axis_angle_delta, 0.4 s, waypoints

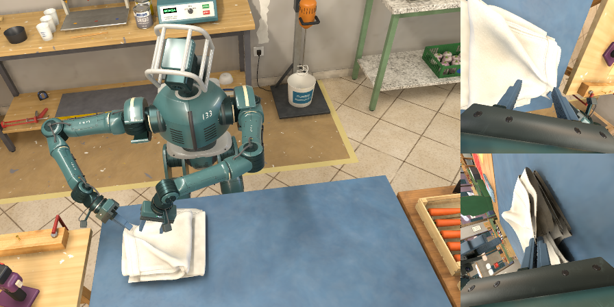R 401 -275 99, 42 69 -58, -30 -50 -81, 4. L 467 -171 168, 0 -42 -91, 1 -91 42, 60. Base. Camera 1245 93 1289, -70 3 -72, 10 99 -6

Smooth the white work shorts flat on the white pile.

right position: -0.2 0.7 -1.1; rotation: 0.45 0.54 -0.71 0.1; gripper: 0.0
base: 0.0 0.0 0.0
